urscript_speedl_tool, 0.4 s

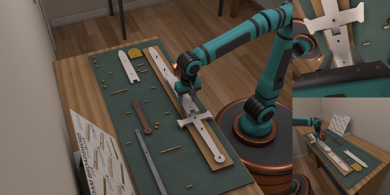R 131 1095 1075, 0 100 0, -94 0 -34, 55. Base. Camera 1167, -4 70 71, 100 5 0

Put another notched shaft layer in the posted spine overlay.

speedl(in_tool([0.000, 0.000, 0.014, 0.00, 0.00, 0.00]), a=5)
rq_move(150)
set_base([0.000, 0.000, 0.000])
